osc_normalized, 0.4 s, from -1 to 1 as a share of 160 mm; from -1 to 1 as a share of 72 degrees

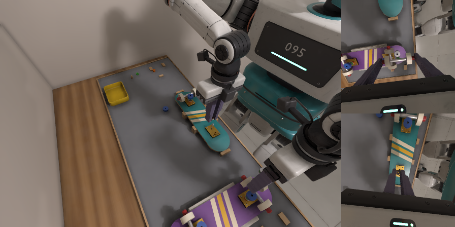R 316 -68 118, 1 0 -100, -99 14 -1, 14. L 344 172 143, 0 0 -100, -99 15 0, 104. Base. Camera 621 144 588, -33 -51 -79, -82 57 -2

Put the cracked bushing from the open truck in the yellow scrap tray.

[0.249, -0.459, 0.004, 0.000, 0.000, 0.000, 1.00, -0.001, 0.002, -0.001, -0.001, 0.000, -0.007, 0.00, 0.000, 0.000, 0.000]
